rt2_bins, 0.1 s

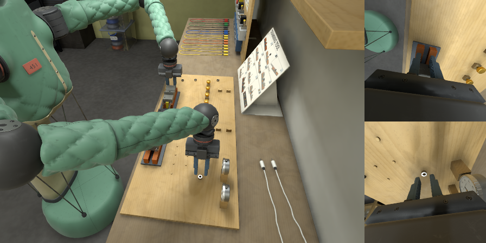R 841 -262 49, 0 -31 -95, 100 1 0, 24. L 643 229 65, 0 0 -100, 100 2 0, 23. Base. Camera 866 -743 720, -13 73 -67, 99 15 -3

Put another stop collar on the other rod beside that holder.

0 128 128 123 128 128 128 199 128 128 128 128 128 128 202 128 128 128
